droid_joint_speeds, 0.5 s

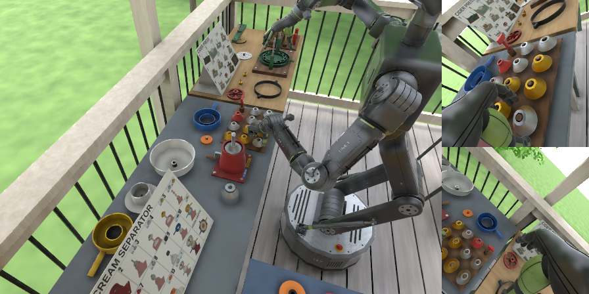R joints 105 55 -89 117 77 -73 50, 478 -178 391, -1 0 -100, 96 26 -1, 96, tips 15 -12 123, 21 106 124, 4 106 125, -13 107 122, -28 104 102. L joints 26 32 -49 100 36 -56 7, 454 84 54, 0 -2 -100, -76 65 -1, 64, tips 15 -7 125, 24 -86 125, 6 -87 125, -10 -40 66, -21 -39 59. Torso joints 450. Base. Camera 248 1006 964, 28 -64 -72, -92 -39 -1

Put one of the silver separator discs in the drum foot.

[0.00, 0.00, 0.00, 0.00, 0.00, 0.00, 0.00, 0.00, 0.000, 0.000, 0.000, 0.000, 0.000, 0.000, 0.000, 0.000, 0.000, 0.000, 0.000, 0.000, 0.000, 0.000, 0.000, -0.03, -0.03, -0.02, -0.09, -0.02, 0.08, -0.03, 0.33, 0.000, -0.002, 0.000, 0.000, 0.003, 0.000, 0.000, 0.000, 0.000, 0.000, 0.000, 0.000, 0.000, 0.000, 0.000, 0.000, 0.000, 0.000, 0.000]
